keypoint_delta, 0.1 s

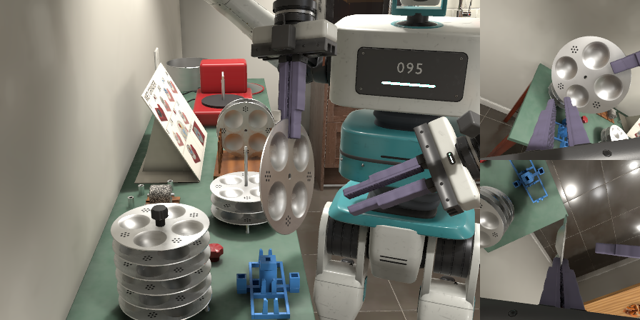R 75 300 854, -5 92 -38, 85 -16 -51, 2. L 168 386 779, -85 48 22, -18 -66 73, 16. Base. Camera 1495, -1 38 93, 100 2 0

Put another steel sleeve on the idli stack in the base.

R500500500503499498496501503 L500500500 B500500462
